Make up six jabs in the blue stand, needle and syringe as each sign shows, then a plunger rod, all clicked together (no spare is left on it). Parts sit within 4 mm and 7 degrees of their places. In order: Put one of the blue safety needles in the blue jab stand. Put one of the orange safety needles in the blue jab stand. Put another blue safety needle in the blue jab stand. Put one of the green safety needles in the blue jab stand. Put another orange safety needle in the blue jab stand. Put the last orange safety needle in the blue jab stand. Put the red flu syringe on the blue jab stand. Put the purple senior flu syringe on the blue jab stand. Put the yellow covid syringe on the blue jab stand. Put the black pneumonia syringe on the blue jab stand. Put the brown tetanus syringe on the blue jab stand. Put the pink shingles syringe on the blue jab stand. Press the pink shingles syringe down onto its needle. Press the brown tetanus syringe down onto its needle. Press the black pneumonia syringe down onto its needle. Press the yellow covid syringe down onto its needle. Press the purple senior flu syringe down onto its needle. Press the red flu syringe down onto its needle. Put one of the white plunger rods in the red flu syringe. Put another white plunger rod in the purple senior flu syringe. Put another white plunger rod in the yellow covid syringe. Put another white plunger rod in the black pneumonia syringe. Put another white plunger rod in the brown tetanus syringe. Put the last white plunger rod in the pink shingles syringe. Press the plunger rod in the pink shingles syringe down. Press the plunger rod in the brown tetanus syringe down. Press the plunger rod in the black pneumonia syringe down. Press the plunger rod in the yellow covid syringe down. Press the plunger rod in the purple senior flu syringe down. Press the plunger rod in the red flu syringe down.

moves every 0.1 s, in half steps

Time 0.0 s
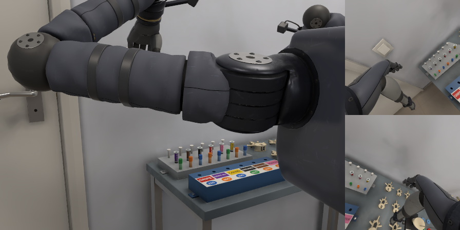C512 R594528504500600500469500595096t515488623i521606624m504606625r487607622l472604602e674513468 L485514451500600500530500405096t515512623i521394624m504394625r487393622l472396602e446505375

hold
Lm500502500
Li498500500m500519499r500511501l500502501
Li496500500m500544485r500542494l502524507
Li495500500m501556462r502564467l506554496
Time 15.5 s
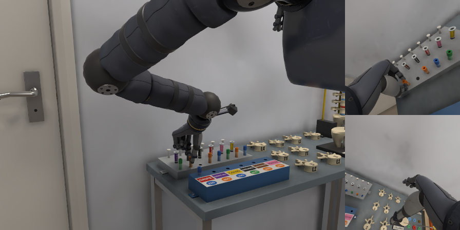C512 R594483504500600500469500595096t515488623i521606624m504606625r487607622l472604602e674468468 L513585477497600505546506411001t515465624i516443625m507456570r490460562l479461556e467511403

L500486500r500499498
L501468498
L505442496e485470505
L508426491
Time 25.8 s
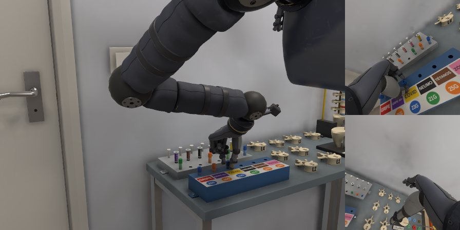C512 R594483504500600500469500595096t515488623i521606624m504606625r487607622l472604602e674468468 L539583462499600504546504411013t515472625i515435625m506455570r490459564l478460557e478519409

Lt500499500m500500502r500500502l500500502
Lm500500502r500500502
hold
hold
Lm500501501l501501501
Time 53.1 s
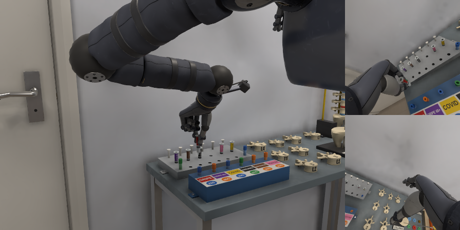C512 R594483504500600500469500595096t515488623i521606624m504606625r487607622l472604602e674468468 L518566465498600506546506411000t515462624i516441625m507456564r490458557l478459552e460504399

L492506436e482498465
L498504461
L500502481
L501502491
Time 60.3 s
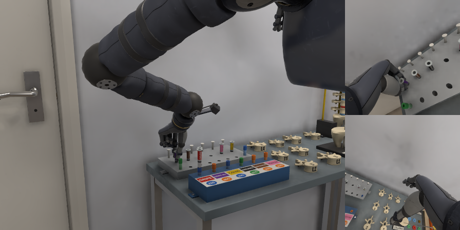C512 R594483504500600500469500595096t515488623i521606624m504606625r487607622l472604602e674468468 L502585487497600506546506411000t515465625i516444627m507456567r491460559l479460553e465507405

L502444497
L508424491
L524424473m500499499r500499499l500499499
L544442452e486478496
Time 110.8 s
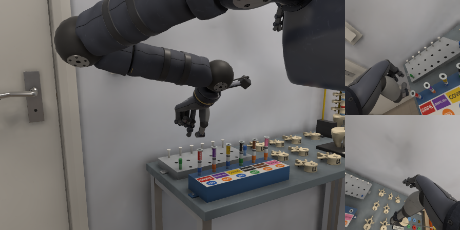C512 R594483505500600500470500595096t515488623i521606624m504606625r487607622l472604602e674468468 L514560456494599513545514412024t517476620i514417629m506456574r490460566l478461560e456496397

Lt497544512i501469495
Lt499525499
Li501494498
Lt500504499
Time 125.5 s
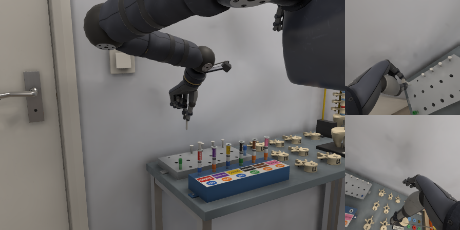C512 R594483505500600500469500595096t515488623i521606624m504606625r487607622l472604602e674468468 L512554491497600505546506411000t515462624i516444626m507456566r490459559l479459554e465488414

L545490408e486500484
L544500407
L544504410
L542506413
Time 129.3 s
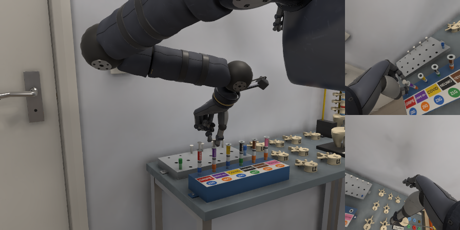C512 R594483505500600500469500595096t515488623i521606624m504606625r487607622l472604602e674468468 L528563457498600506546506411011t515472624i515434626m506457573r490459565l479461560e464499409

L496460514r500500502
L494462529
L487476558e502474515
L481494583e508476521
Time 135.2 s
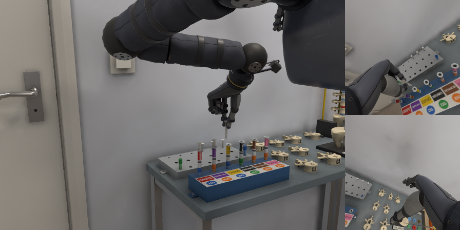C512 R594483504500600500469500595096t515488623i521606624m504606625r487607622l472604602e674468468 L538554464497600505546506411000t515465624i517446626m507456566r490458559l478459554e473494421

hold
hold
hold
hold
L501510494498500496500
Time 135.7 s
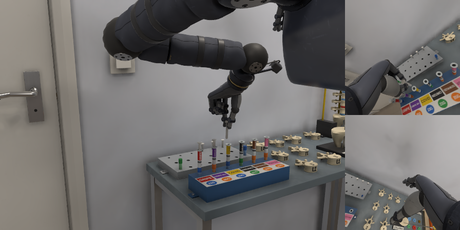C512 R594483504500600500469500595096t515488623i521606624m504606625r487607622l472604602e674468468 L539554464498600505546505411000t515465624i517446626m507456566r490458559l478459554e473494421

L505522489497500493500
L504526490
L500522496498500499500
hold
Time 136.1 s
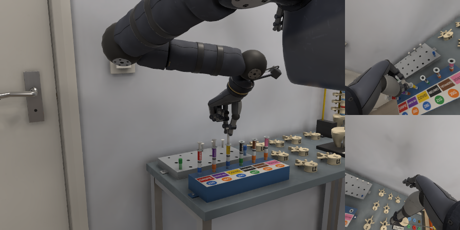C512 R594483504500600500469500595096t515488623i521606624m504606625r487607622l472604602e674468468 L539558463500600503546503411000t515465624i517446626m507456566r490458559l478459554e473497420

hold
hold
L500512500
L500524500t500496499i501504499
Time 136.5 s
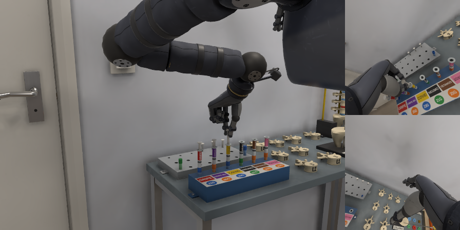C512 R594483504500600500469500595096t515488623i521606624m504606625r487607622l472604602e674468468 L539560463500600503546502411000t515465624i517446626m507456566r490458559l478459554e473498419

L501530498t500499500i500501500
L500526500t500501500i500499500e504508500
L500516500t500502500i499498500
Lt500503500i499497500
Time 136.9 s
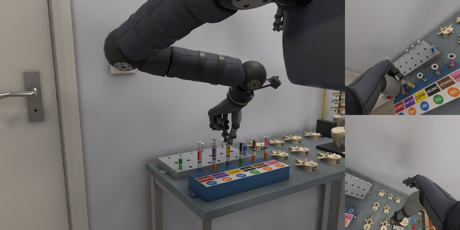C512 R594483505500600500470500595096t515488623i521606624m504606625r487607622l472604602e674468468 L539565463500600503546503411001t515466624i516445626m507456566r490458559l478459554e474500419

Lt500504500i499496500
Lt500506500i499490499m500501503r500500502l500501502
Lt500504500i499492499m500502504l500501504
Lt500502500m500501504
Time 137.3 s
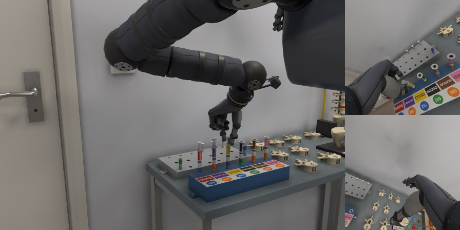C512 R594483504500600500469500595096t515488623i521606624m504606625r487607622l472604602e674468468 L539565462500600503546503411010t515472624i515436625m507457569r490458561l478460556e474500419

L500498500m500501503r500500502l501501503
L500486500m500500502r500500502l501501502
L500472500m500500502r500500502l501500502
L497462508m500500502r500500502l500500501
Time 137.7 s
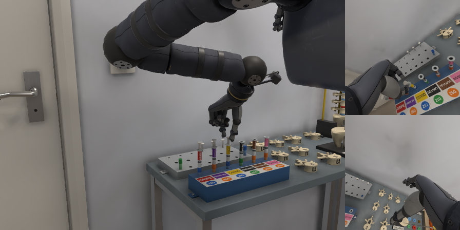C512 R594483504500600500469500595096t515488623i521606624m504606625r487607622l472604602e674468468 L539561463500600503546502411011t515472624i515435625m507458572r490458564l479461559e474499419

L492460524m499499502l500500501
L487472551e498472511
L480490577r500501501e506478513
L478504592502500501500m500499501e510488514
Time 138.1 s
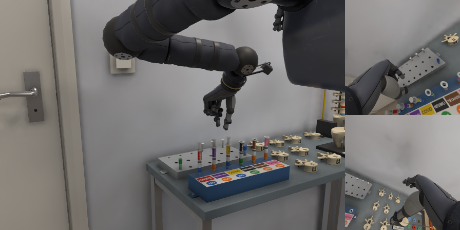C512 R594483504500600500470500595096t515488623i521606624m504606625r487607622l472604602e674468468 L536556475500600503546503411011t515472624i515434625m506457573r490459565l478461560e473494421

L476514596r500501501e517496515
L476522596503500502500e522500518
L477530594e529508521
L476540591503500502500e534514521
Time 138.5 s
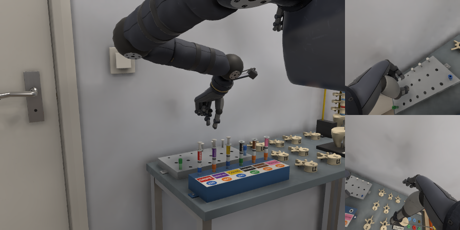C512 R594483504500600500470500595096t515488623i521606624m504606625r487607622l472604602e674468468 L531562496499600504546504411011t515472624i515434625m506456574r490460566l478461560e478494425

L477546587e540518523
L480554582e546524521
L482556571502500501500e548530518
L488554549e540528511
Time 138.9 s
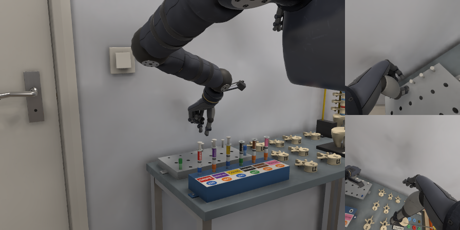C512 R594483505500600500470500595096t515488623i521606624m504606625r487607622l472604602e674468468 L526573513498600504546505411011t515472624i515434625m506456574r490460566l478461560e487498430

L492548528e532524508
L497534512
L501520503
hold
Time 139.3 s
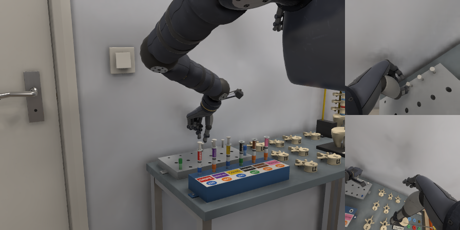C512 R594483504500600500469500595096t515488623i521606624m504606625r487607622l472604602e674468468 L526579515498600505546505412011t515472624i515434625m506456574r490460566l478461560e492502431

hold
L500500500
hold
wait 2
L499512497
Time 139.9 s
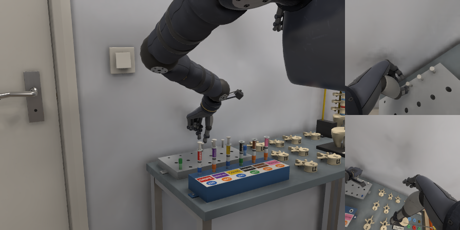C512 R594483504500600500469500595096t515488623i521606624m504606625r487607622l472604602e674468468 L526580515498600505546506412011t515472624i515434625m506456574r490460566l478461560e492502431

L500524496
L502530497
L500526500t500496500i500503500
L500518500t500495500i501504500
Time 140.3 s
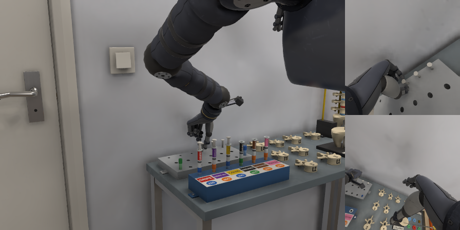C512 R594483505500600500470500595096t515488623i521606624m504606625r487607622l472604602e674468468 L526586515498600505546505411009t515470624i515436625m506456574r490460566l478461560e494505430

Lt500495500
Lt500495500i501504500
L498500499t500496500i500504500
Lt500496500i500504500
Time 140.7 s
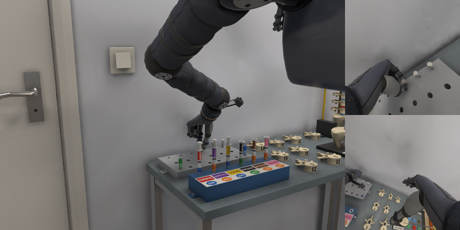C512 R594483504500600500469500595096t515488623i521606624m504606625r487607622l472604602e674468468 L526586515498600505546506411001t515464624i516440625m506456574r490460566l478461560e495506430

Lt500496500i500504500
Lt499496500i500504500
Lt500497500
Lt500496498i500504498m500500499l501500499
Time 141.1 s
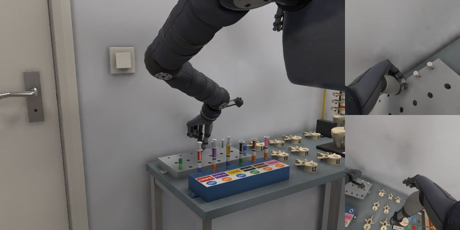C512 R594483504500600500469500595096t515488623i521606624m504606625r487607622l472604602e674468468 L526586515498600505546506411000t515462625i516442626m506456574r490460566l478461560e495506430

Lt501495498i501505498m500500497r500500497l501500497
Lt501493498i501507498
Lm500500497r500500497
Lm500500497r500500497l500500497
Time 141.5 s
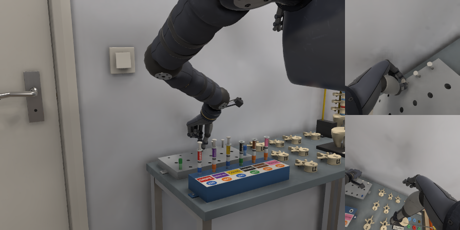C512 R594483505500600500469500595096t515488623i521606624m504606625r487607622l472604602e674468468 L526586515498600505546506412000t515462625i516443626m506456571r490460563l479461557e495506430

Lm500500497
L500498500
L500486500m500500497r500499498l500499499
L501468498
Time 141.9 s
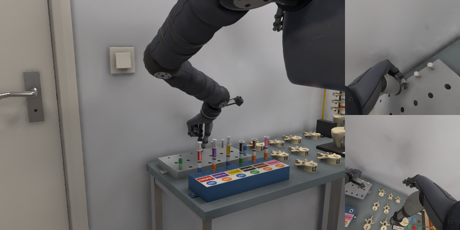C512 R594483505500600500469500595096t515488623i521606624m504606625r487607622l472604602e674468468 L526585515498600505546506412000t515462625i516443626m506456568r490460560l479461555e494506430

L501442498e478466505
L502422497e471454505
L506408490e467450503
L512406477
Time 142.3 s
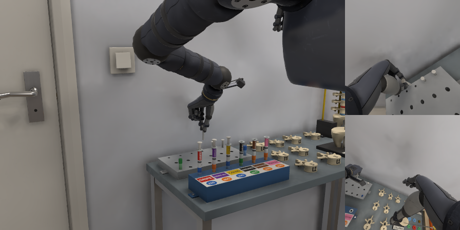C512 R594483505500600500469500595096t515488623i521606624m504606625r487607622l472604602e674468468 L526569514498600505546506412000t515462625i516444626m506456567r490459559l478460554e488497431

L520412461
L530426444
L538450427e478476493
L546474415e485488493
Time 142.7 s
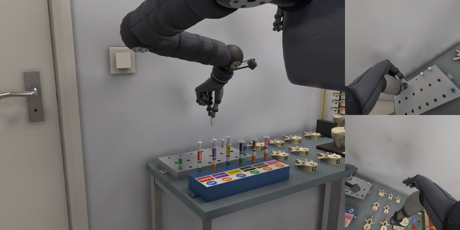C512 R594483504500600500469500595096t515488623i521606624m504606625r487607622l472604602e674468468 L534553500498600506546506412000t515462625i516444626m506456567r490459559l478460554e482490429

L549490410e493500496
L550498409
L549504410
L547506414
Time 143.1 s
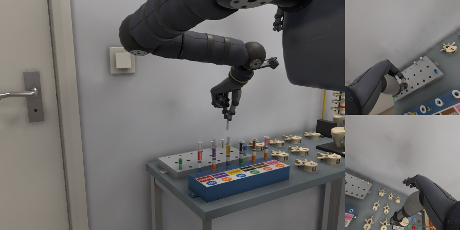C512 R594483504500600500469500595096t515488623i521606624m504606625r487607622l472604602e674468468 L543552483498600506546506412000t515462625i516444626m506456567r490459559l478460554e481492428

L537508429e514514504
L528508447
L517504468
L512504481
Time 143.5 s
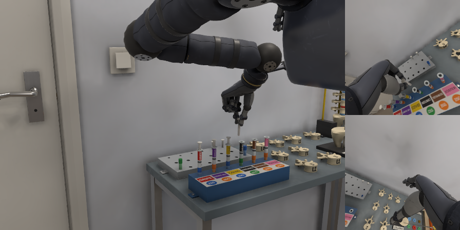C512 R594483504500600500469500595096t515488623i521606624m504606625r487607622l472604602e674468468 L549553471498600505546506412000t515462625i516444626m506456567r490459559l478460554e484495429

hold
hold
hold
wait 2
L502510489
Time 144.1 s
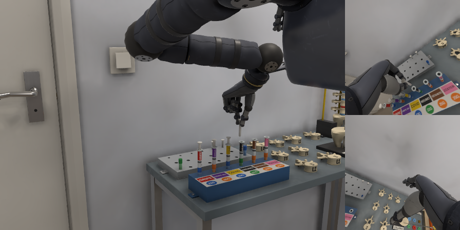C512 R594483504500600500469500595096t515488623i521606624m504606625r487607622l472604602e674468468 L550554470498600505546506411000t515462625i516444626m506456567r490459559l478460554e484495429

L503520483501500498500
L504524486
L501522494501500498500
L501514498
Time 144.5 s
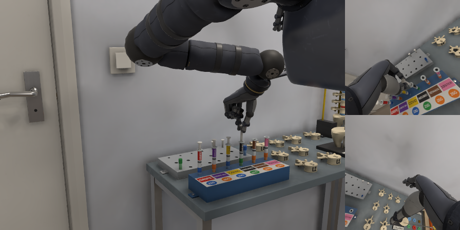C512 R594483504500600500469500595096t515488623i521606624m504606625r487607622l472604602e674468468 L550558467499600506546506412000t515462625i516444626m506456567r490459559l478460554e484498428

hold
hold
hold
L500512500
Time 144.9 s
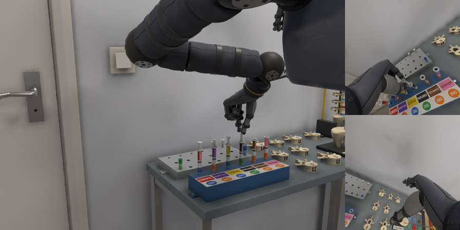C512 R594483505500600500469500595096t515488623i521606624m504606625r487607622l472604602e674468468 L550559468499600506546506412000t515462625i516444626m506456567r490459559l478460554e484499428

L500524500t501495499i501505499
L498530499t500498500i500502500e503508499
L500526500t500501500i500499500
L500514500t500502500i500498500
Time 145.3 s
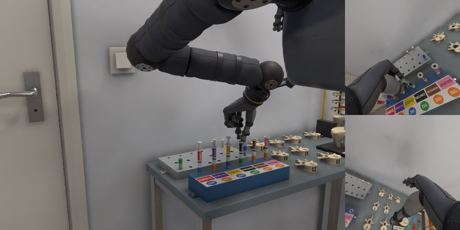C512 R594483505500600500469500595096t515488623i521606624m504606625r487607622l472604602e674468468 L550565467499600506546505411000t515463625i516443626m506456567r490459559l478460554e485501427

Lt500503499i500497499
Lt500504500i499495500
Lt500508500i499493500m500501503r500500502l500500502
L500500500t500507500i499494500m500502504r500500503l500500503
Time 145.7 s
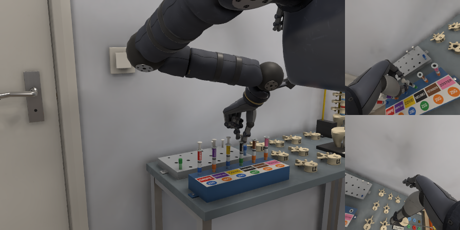C512 R594483504500600500469500595096t515488623i521606624m504606625r487607622l472604602e674468468 L550565467499600506546506411007t515469625i515437626m506457568r490459560l478460555e485501427

Lm500501504r500500504
Lm500501503
L500498500m500500502r500500502l500500502
L499486502m500500502r500500502
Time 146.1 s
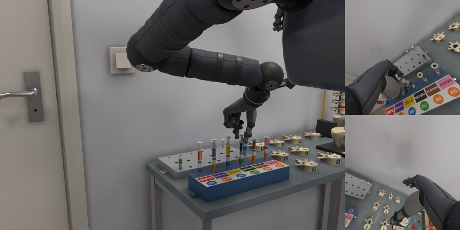C512 R594483504500600500469500595096t515488623i521606624m504606625r487607622l472604602e674468468 L550565467499600506546505411011t515472625i515434625m506458572r490459564l478460558e485501427

L497472505m500499502
L494462513r500500502l501500501
L492460524r500501501
L488472549l501501501
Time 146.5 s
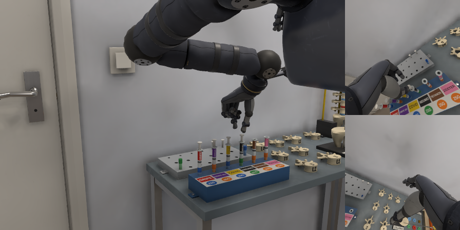C512 R594483504500600500469500595096t515488623i521606624m504606625r487607622l472604602e674468468 L549557472499600506546506411011t515472625i515434625m507457573r490460566l479460559e484497428

L481490575e499474509
L476504591
L473512596
L474524595499500502500
